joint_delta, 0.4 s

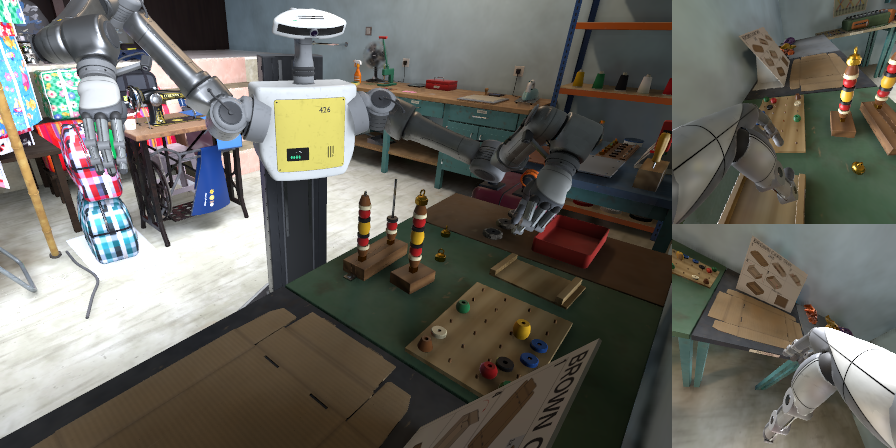R joints 29 147 -46 117 -33 34 162, 424 -472 1079, 0 0 -100, 100 0 0, 104, tips 9 -10 133, 25 112 135, 7 113 135, -11 113 131. L joints 49 52 -14 92 90 -89 3, 674 289 926, -25 -29 -93, -76 65 0, 22, tips 15 -24 122, 17 -77 123, 7 -47 80, -11 -43 71. Torso joints 582. Base. Camera 1252 -338 1305, -84 31 -44, 34 94 1

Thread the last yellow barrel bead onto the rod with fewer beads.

R502500499500500501499500t500500500 L612409429297407555465500t500499500i500500500m500500499r500500500 B500500500
